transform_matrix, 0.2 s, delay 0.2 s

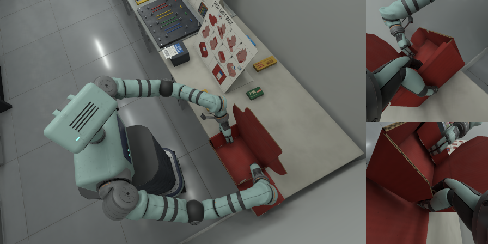R 620 -264 866, 28 0 -96, 14 99 4, 0, tips 12 34 104, 17 43 104, 7 45 104. L 545 -59 878, 1 -6 -100, -19 98 -6, 42, tips 13 -16 104, 18 -69 105, 3 -71 105. Base. Camera 350 -337 1859, 1 40 -92, 95 -29 -11
right matrix: -0.950 0.136 0.280 0.620 0.141 0.990 0.001 -0.264 -0.277 0.040 -0.960 0.866; gripper: 0.000; thumb: 0.012 0.034 0.104; index: 0.017 0.043 0.104; middle: 0.007 0.045 0.104
left matrix: -0.981 -0.191 0.015 0.545 -0.192 0.980 -0.059 -0.059 -0.003 -0.061 -0.998 0.878; gripper: 0.042; thumb: 0.013 -0.016 0.104; index: 0.018 -0.069 0.105; middle: 0.003 -0.071 0.105
base: 0.000 0.000 0.000

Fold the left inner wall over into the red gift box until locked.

right matrix: -0.950 0.135 0.281 0.621 0.140 0.990 0.000 -0.263 -0.278 0.039 -0.960 0.864; thumb: 0.018 0.066 0.086; index: 0.016 0.024 0.094; middle: 0.005 0.035 0.099
left matrix: -0.981 -0.193 0.016 0.545 -0.194 0.980 -0.054 -0.057 -0.005 -0.056 -0.998 0.876; gripper: 0.023; thumb: 0.014 -0.022 0.104; index: 0.018 -0.061 0.105; middle: 0.003 -0.066 0.105
